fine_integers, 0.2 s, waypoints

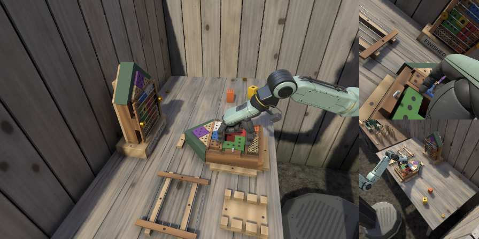R 459 358 96, -1 1 -100, 89 46 0, 51, tips 19 9 149, 19 104 150, 8 54 76, -14 51 68. Base. Camera 168 874 637, 60 -53 -59, -71 -70 -10
45950,35783,9562,-16229,-26754,-89,5055,1911,907,14884,1936,10367,15000,801,5377,7599,-1372,5131,6765,0,0,0

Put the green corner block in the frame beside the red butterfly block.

45948,35778,9574,-16226,-26747,-73,5607,1912,447,14884,1935,10825,15000,802,5327,8149,-1372,5032,7265,-4,0,-3
